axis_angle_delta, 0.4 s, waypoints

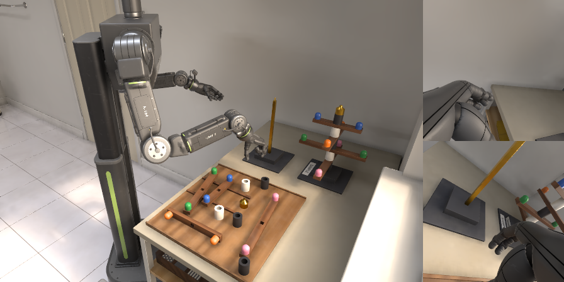R 488 -167 116, 3 -5 -100, 93 37 1, 50, tips 13 8 105, 20 71 105, 5 71 105, -9 33 55, -18 32 50. L 370 260 200, 61 -61 -51, -63 -76 16, 81, tips 13 10 103, 18 -89 104, 3 -90 105, -11 -90 102, -24 -88 86. Base. Camera 257 -1151 742, 5 87 -49, 100 -6 -1

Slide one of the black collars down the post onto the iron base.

right position: 3.0 -6.6 -2.4; rotation: 0.90 0.28 -0.34 30.6; gripper: 5.0; thumb: 0.0 0.0 0.0; index: 0.0 0.0 0.0; middle: 0.0 0.0 0.0; ring: 0.0 0.0 0.0; little: 0.0 0.0 0.0
left position: 0.0 0.0 0.0; rotation: -0.97 0.20 0.13 0.1
